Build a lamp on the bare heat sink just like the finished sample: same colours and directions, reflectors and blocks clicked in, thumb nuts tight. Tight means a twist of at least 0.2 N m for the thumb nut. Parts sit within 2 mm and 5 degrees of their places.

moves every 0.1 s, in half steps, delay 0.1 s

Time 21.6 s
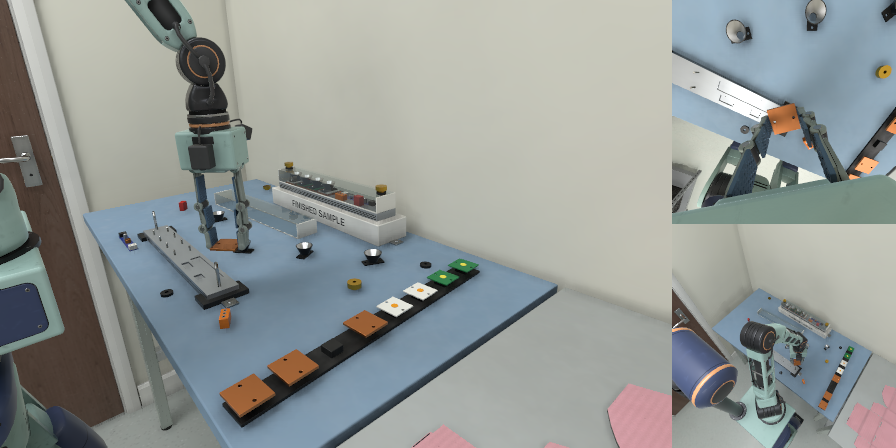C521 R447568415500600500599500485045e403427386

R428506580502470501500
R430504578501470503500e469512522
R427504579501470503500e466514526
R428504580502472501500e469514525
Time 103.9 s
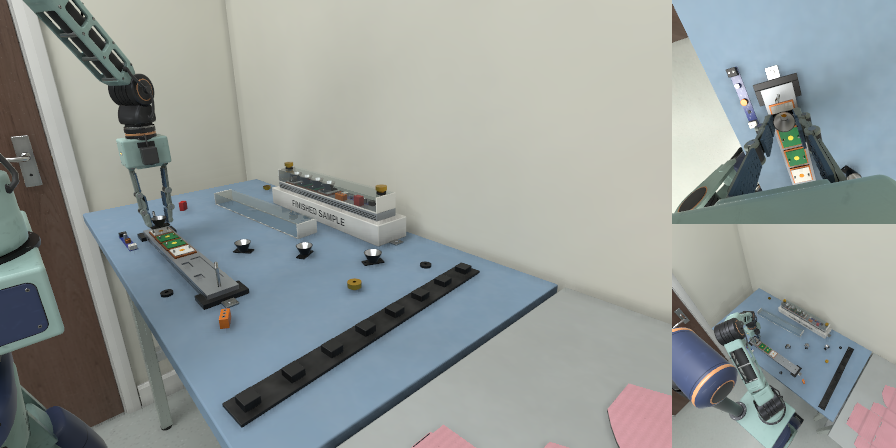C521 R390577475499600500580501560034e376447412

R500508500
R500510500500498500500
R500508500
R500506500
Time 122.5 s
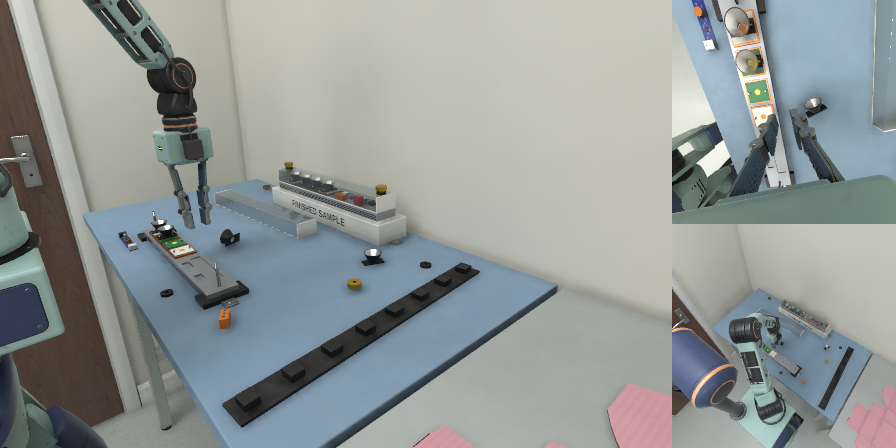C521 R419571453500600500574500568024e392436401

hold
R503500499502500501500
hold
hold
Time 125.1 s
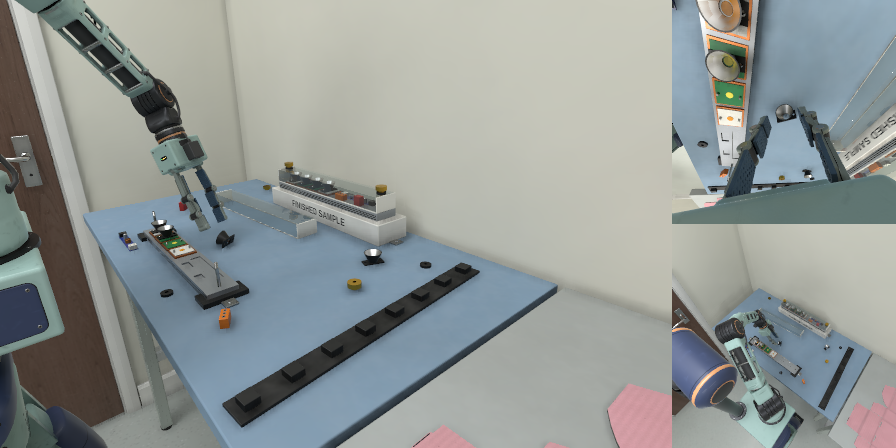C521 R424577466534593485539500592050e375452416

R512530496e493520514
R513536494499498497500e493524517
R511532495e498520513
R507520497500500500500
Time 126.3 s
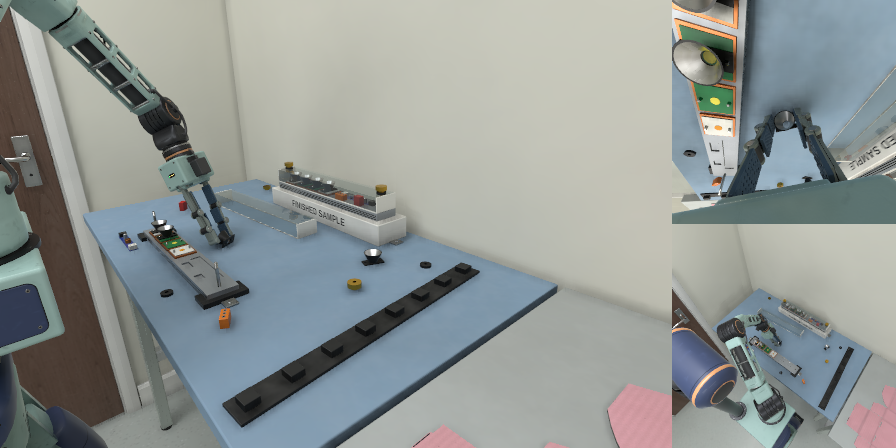C521 R428586465535592485537501593034e375458420

hold
hold
hold
R500488500
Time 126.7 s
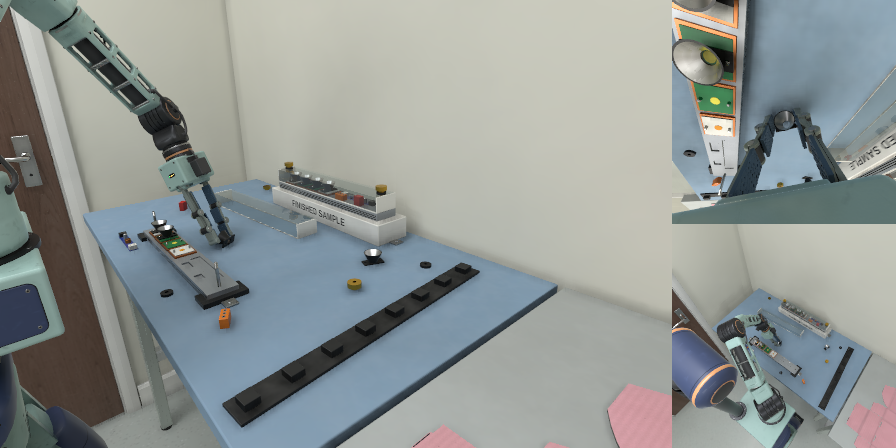C521 R428586465535592485537501593034e375458420

R500476500502500501500
R501474498504500508500
R504478498505500515500
R507486497508500524500
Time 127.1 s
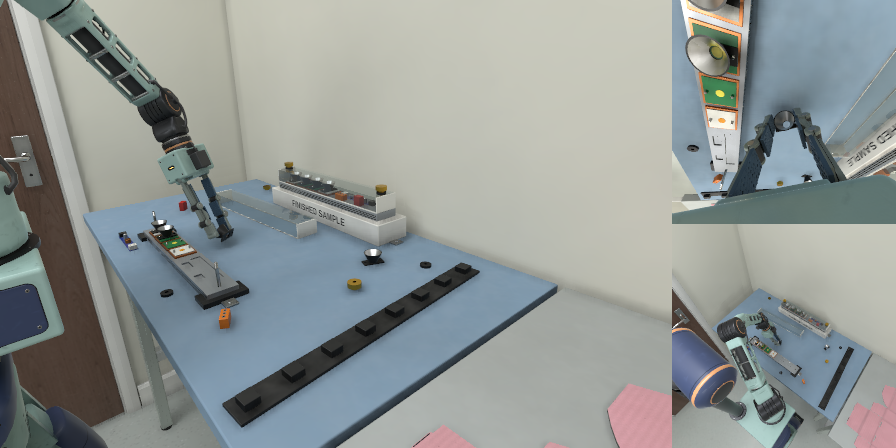C521 R428582465532594487537500593034e377454418

R507496497512502529500
R507502497514502533500
R507502497515500536500
R508500498515500539500
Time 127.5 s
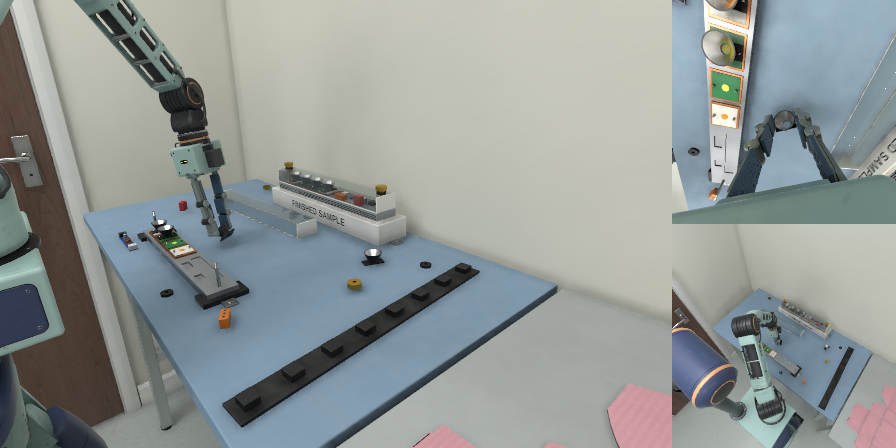C521 R429581464507600497538500593034e398445413

R509500497515500539500
R508502498515500539500
R507502497515500539500e596506477
R507502497515500539500
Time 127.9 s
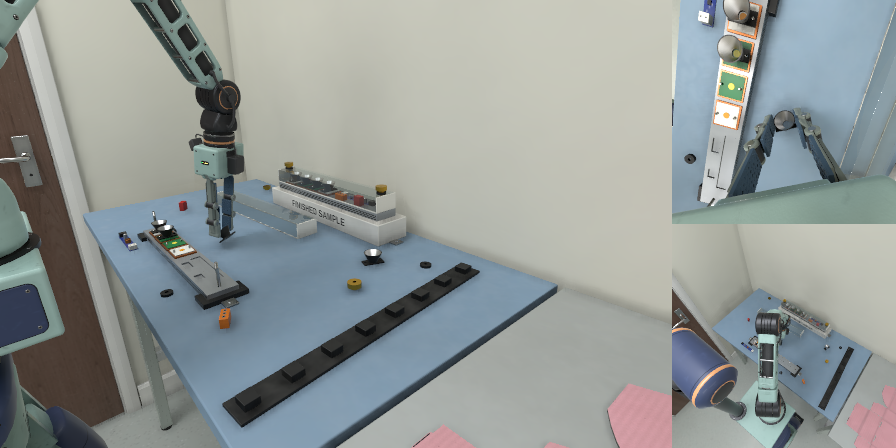C521 R431581464482598507538501592034e414444408

R507502497515500539500
R508502496515500539500
R505502496515500539500
R505502496514500538500
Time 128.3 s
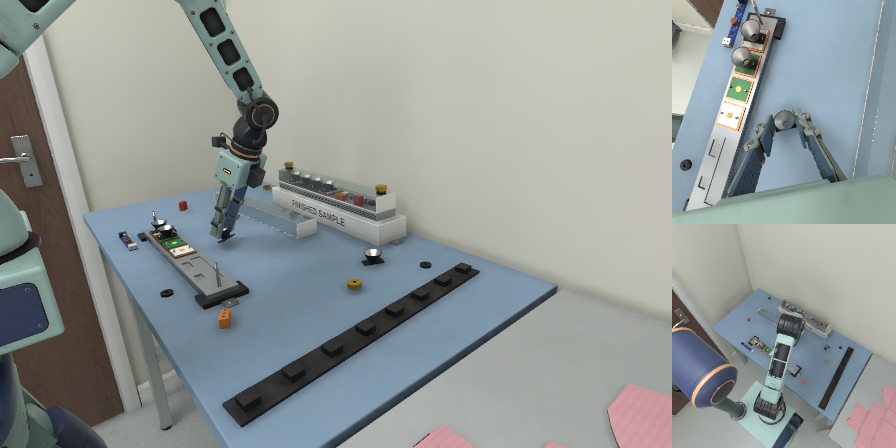C521 R433581464455588518538501593034e434449403

R507502497513502535500
R507500497512502529500
R506502499511500524500
R503512499507500514500
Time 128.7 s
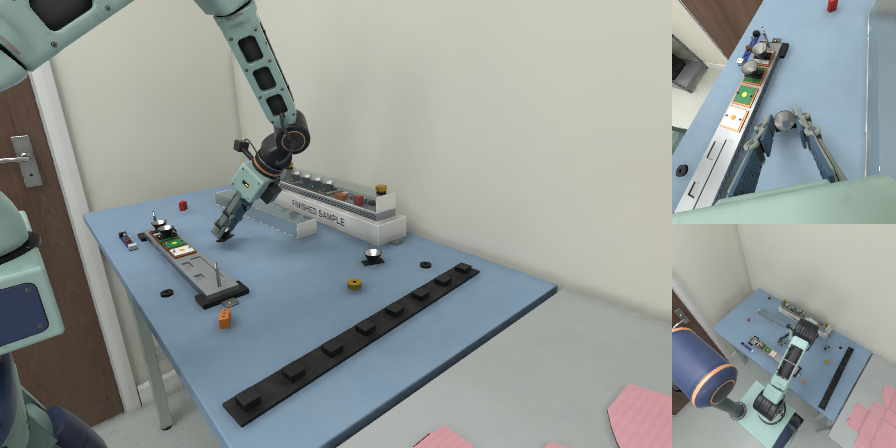C521 R434581463435571527538501592034e452460399

R500520500504500508500
R498522499501500503500e506520509
R501518498
R500510500
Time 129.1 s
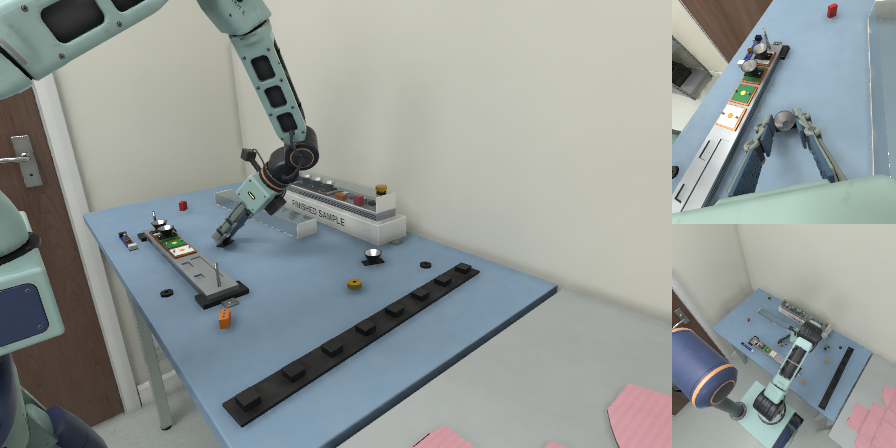C521 R434584463432568528538500592034e455464399

hold
hold
R500504500500500500512
hold
R500504500
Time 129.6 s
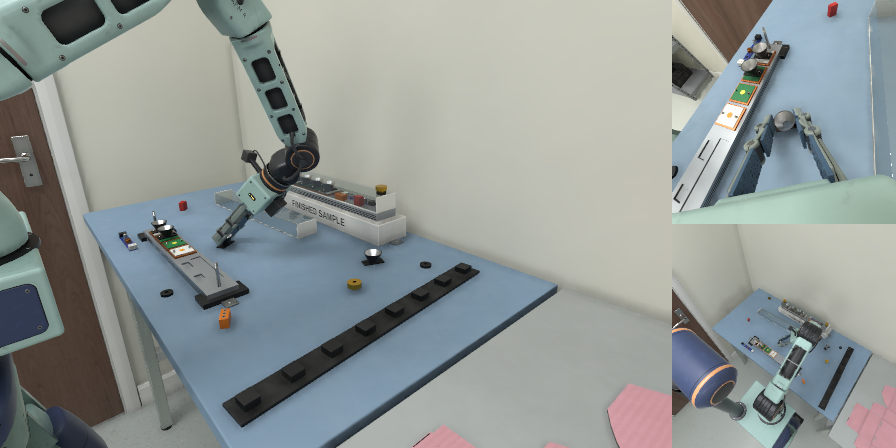C521 R434585463432567528538501592035e455465400

hold
R500492500499500497500
R500480500
R500472500497500493504
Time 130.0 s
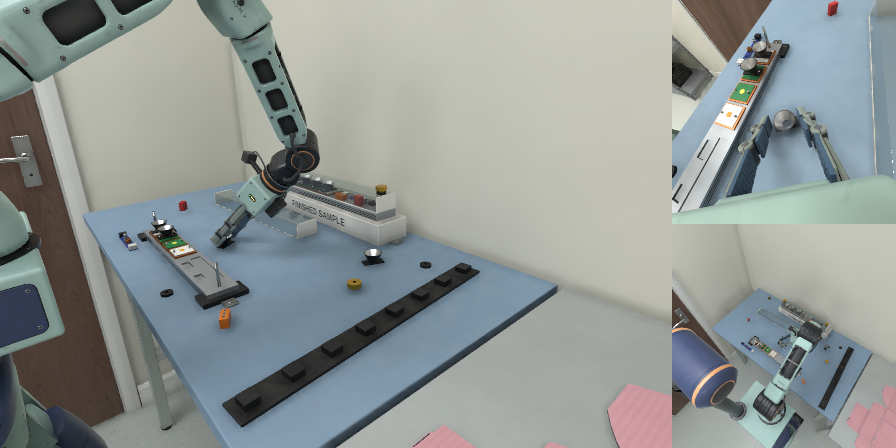C521 R434585463432568528538501592046e455465399

R497474501494500487500
R496480502491500477500
R496488502488500468500
R494494501484500463500
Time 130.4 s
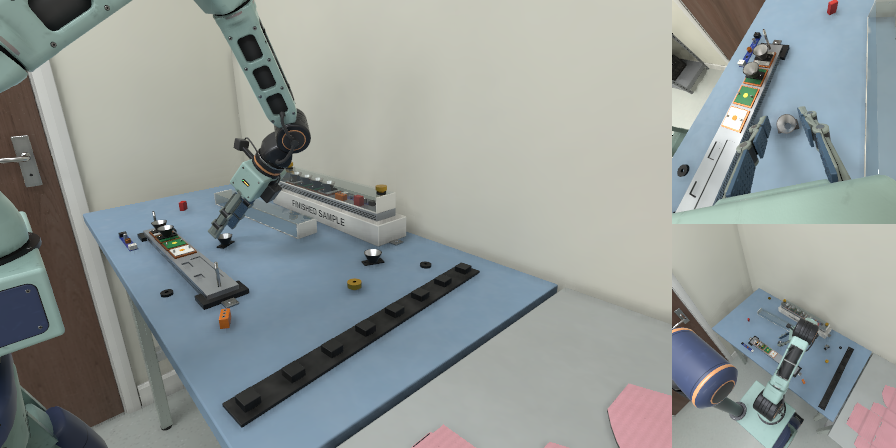C521 R434579463439575525539500592050e448456399

R494496501483500460500
R496494502483500460500
R496492502484500459500
R496492502485500461500
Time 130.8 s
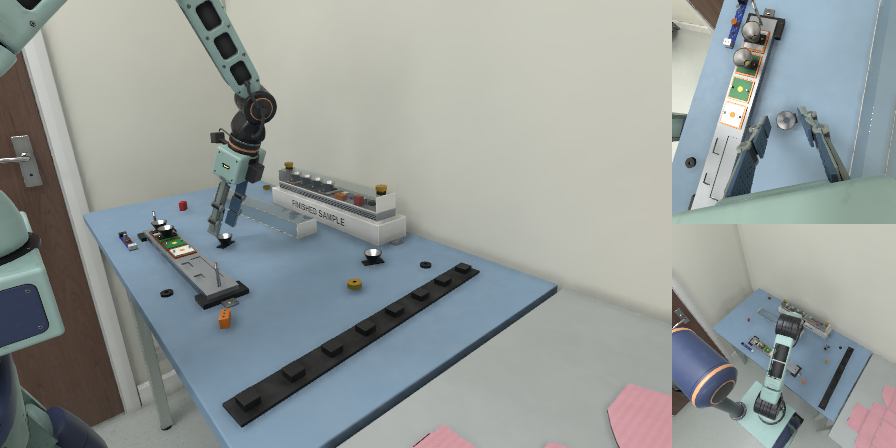C521 R433578463467594513539501592050e425444404

R495494504485500464500e404486526
R496496502486500467500
R496496502489500473500
R499502502492500483500
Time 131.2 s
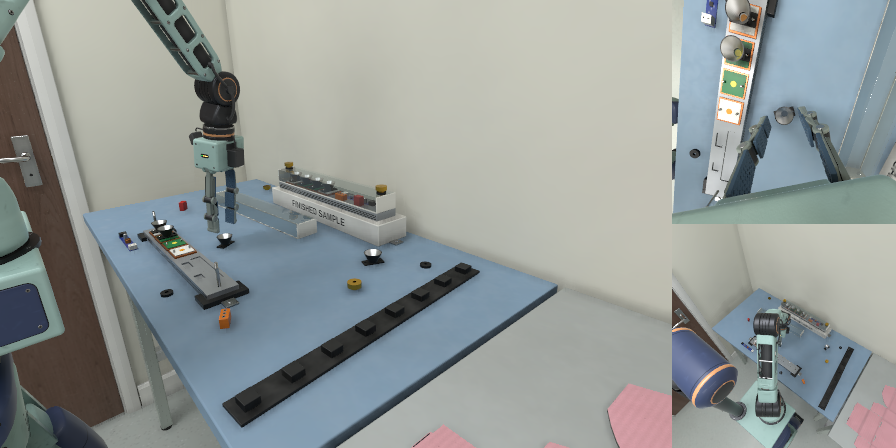C521 R432577464490599504539500592050e411442407

R500514500497498491500
R500516500
R498510499498500499500
hold
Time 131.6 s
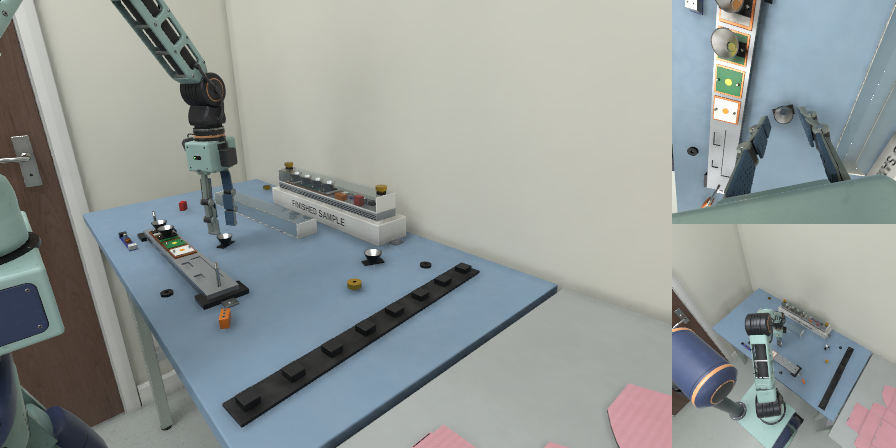C521 R432579464499600500538500592050e405443410

hold
hold
hold
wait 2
R501516498
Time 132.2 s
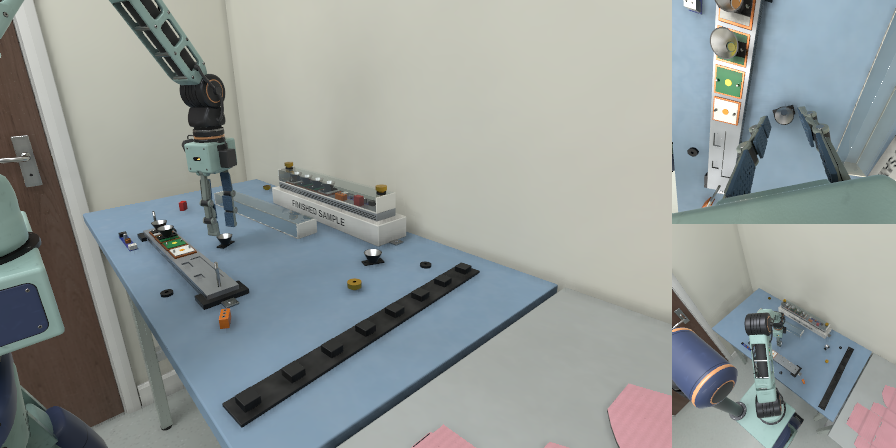C521 R431579464499600500538501592050e405444410

R501530498
R501534498
R502526501501502498500
R500514500
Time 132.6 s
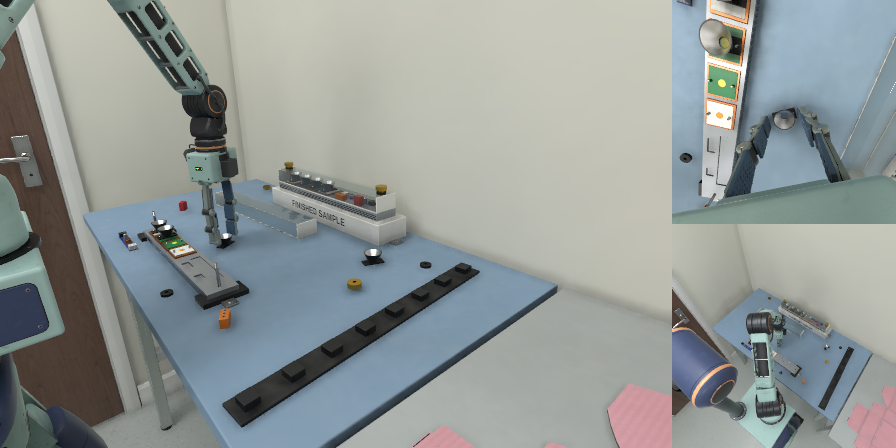C521 R432585463499600500539501592050e406446413

R500504500
hold
R500500500500500500474
hold
hold
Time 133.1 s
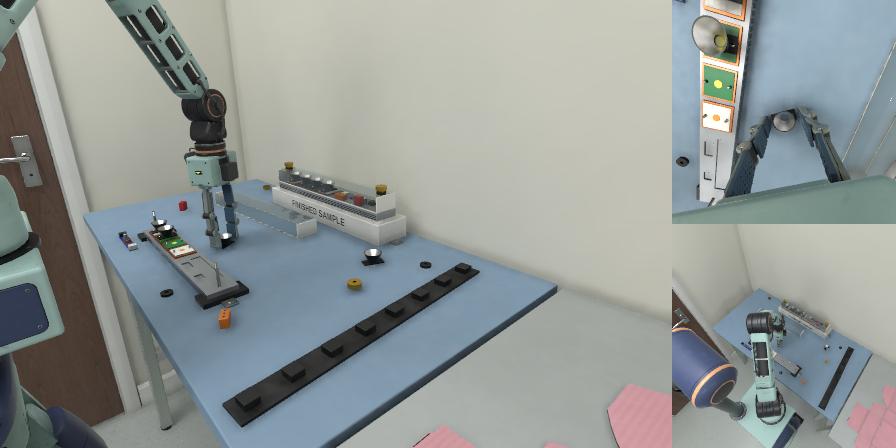C521 R432586463499600500539500592048e406447414

hold
hold
hold
hold
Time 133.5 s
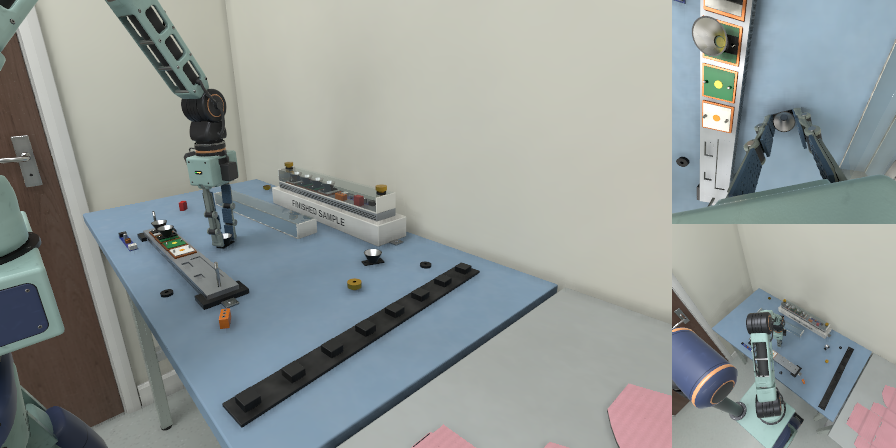C521 R431586463499600500539500592034e406447414

hold
R500488500
R498472499
R487458494500508500500
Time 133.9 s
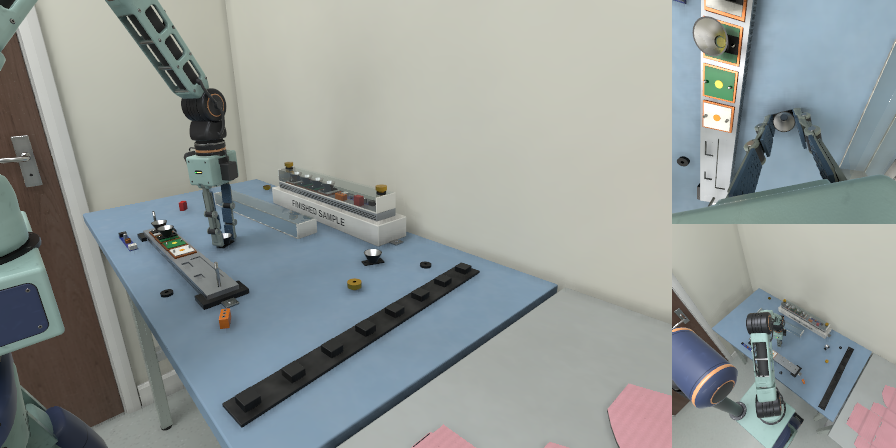C521 R431584464499600500539500592033e406446412

R472452489500518500500
R447456482500530500500
R430464476499540502500
R422474473499546502500
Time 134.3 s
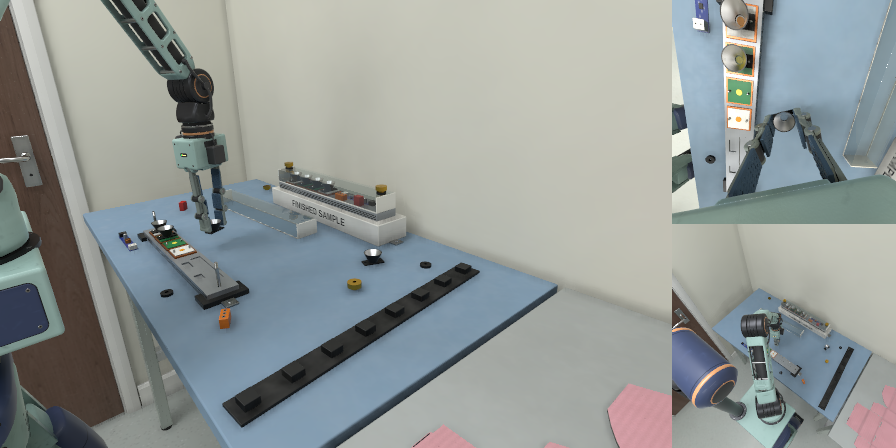C521 R425576461499600501551500586033e400440406

R425484475500546500500e443482474
R439502479500536500500
R459518485497524501500
R480526494499514502500
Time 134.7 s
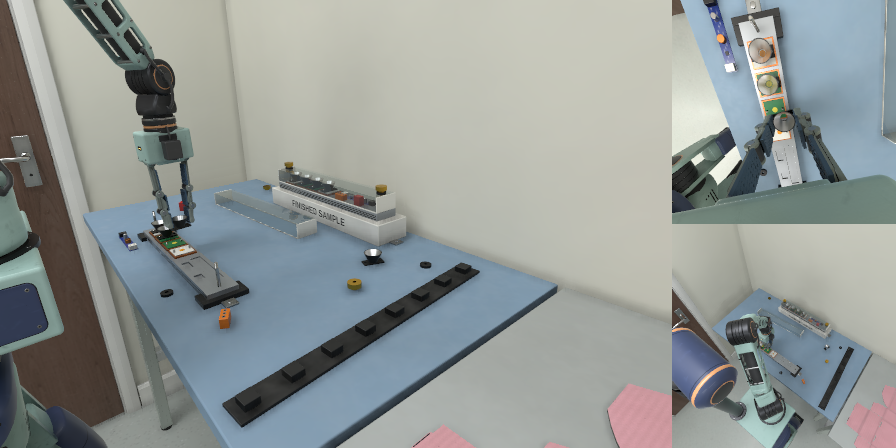C521 R409572456500600501576499565033e389435401

R492526497
R497516498
R500506500
hold
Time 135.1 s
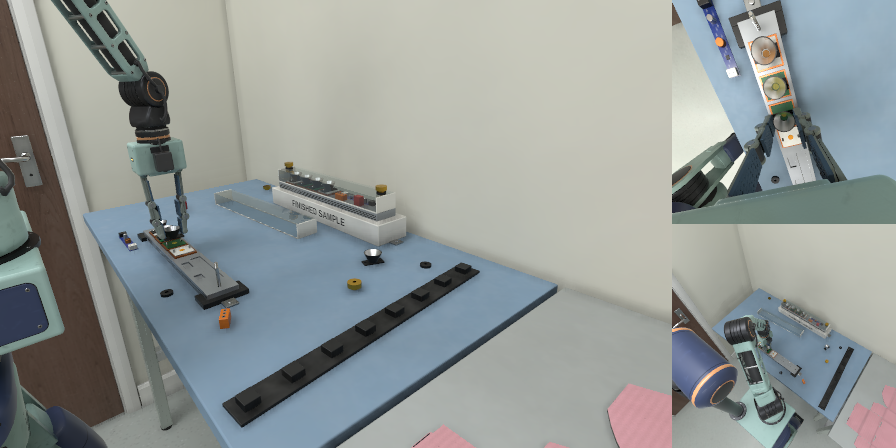C521 R407577455499600500580500560033e388437403

hold
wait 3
R499506502498498499500
R497510501
R498512499500498500500
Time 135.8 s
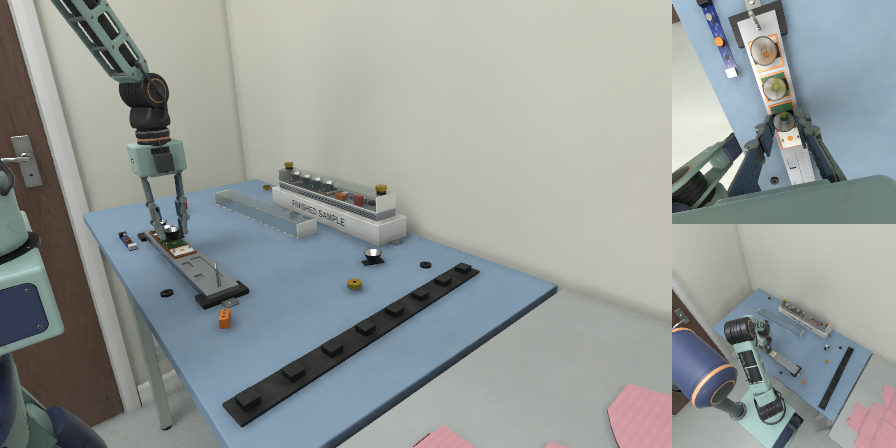C521 R406578455500600500579500561033e388438404

R501512498
hold
hold
R503506499
R504504501
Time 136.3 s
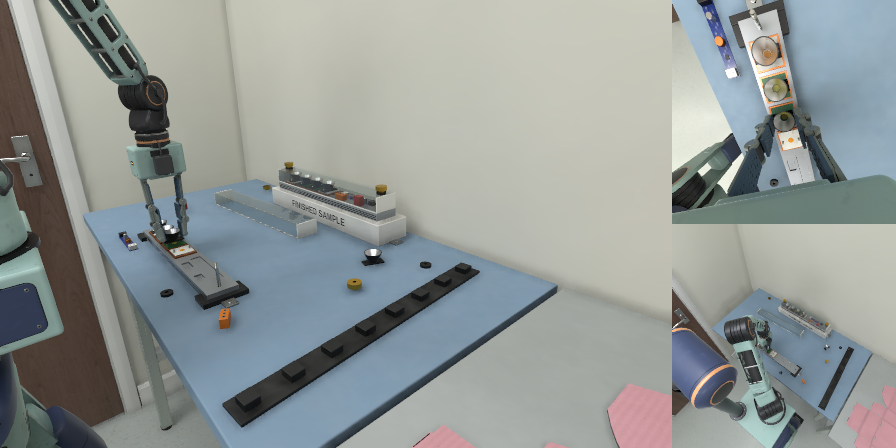C521 R406579455500600500579500562033e388438404

R503504502
R499504502
R497504501
R497504498
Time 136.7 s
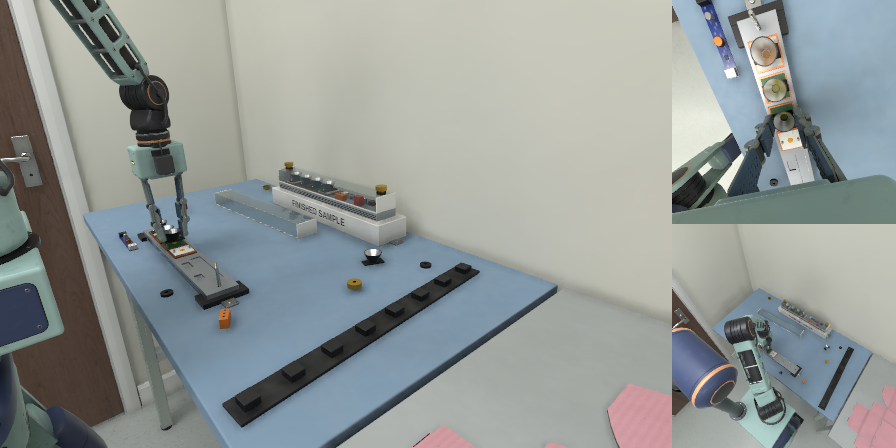C521 R406579455500600500579500562033e388438404

R498504496
R499504494
R502504494
R503504495
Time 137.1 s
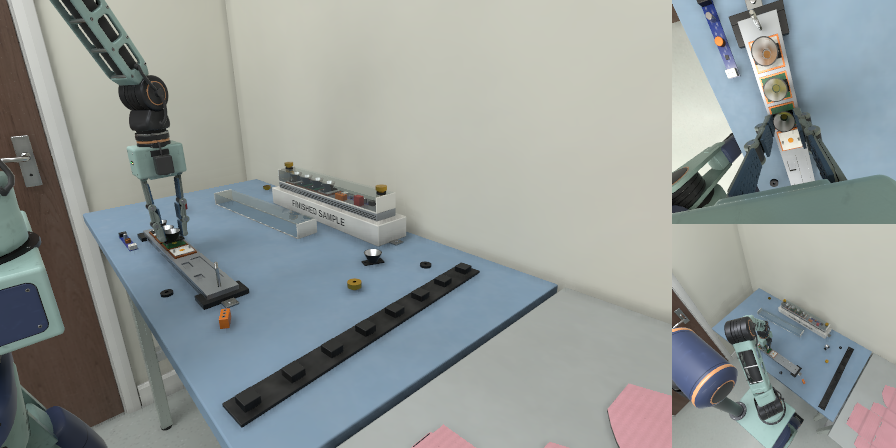C521 R406579455500600500579500562033e388438404

R504502501
R505502503
R502502504
R499502504
